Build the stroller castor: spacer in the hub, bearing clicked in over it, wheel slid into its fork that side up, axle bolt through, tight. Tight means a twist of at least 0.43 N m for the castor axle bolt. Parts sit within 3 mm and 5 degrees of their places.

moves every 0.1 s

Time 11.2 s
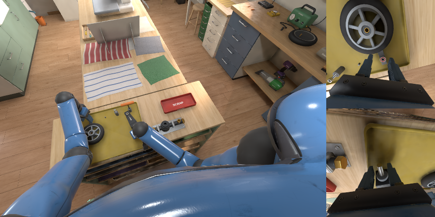C559 R460701327479593531417500444031e539651264 L380694345500600500401500513044e418634273

R499505501 L493499515501480500500
R500502500 L496499509500487500500
L498499504500494500500
hold
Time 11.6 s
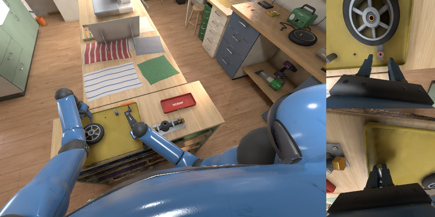C559 R460702328479593532417500444013e539651265 L378694350500600500400500497044e416630279

hold
L500500500500500500500
L500500500
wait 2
R497493498500493500500 L500507499
R492487495500484500500 L500514499
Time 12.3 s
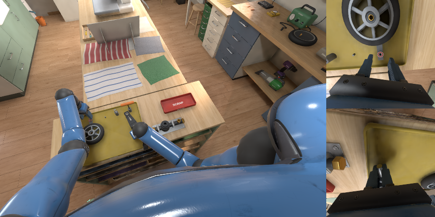C559 R460701327478593530420500441013e539651265 L378695349500600500400500496044e415630279

R483489493500472500500 L500518500
R477495490501462500500 L501519500
R475499491501462501500 L501515500
R478502493500467501500 L500509500500500500460
